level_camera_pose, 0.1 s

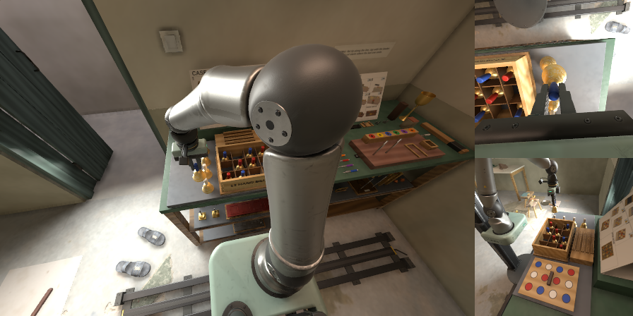R -159 496 362, 0 100 0, -98 0 -19, 16. Camera 703, 0 77 63, 100 0 0
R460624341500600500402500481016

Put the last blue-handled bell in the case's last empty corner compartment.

R473622343500600500402500482000
